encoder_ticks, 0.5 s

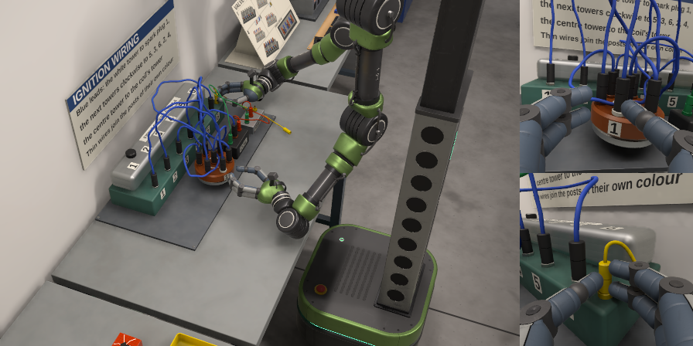R joints 0 18 36 93 -81 -41, 608 -25 89, 76 65 1, 65 -75 10, 4, tips 0 -12 145, 12 11 146, -12 9 146. L joints 62 -11 64 85 -109 -43, 395 317 96, 98 -10 16, -10 -99 0, 28, tips 0 23 146, 12 -22 147, -12 -22 147. Torso joints 757. Base. Camera -206 1598 1420, 28 -68 -68, -93 -38 0
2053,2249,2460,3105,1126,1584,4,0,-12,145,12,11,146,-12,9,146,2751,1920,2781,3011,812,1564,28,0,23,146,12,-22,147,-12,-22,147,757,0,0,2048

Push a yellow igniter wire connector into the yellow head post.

2052,2232,2502,3102,1129,1607,0,0,-8,143,12,6,145,-12,5,145,2753,1920,2781,3010,810,1563,27,0,23,146,12,-21,146,-12,-22,147,758,0,0,2048
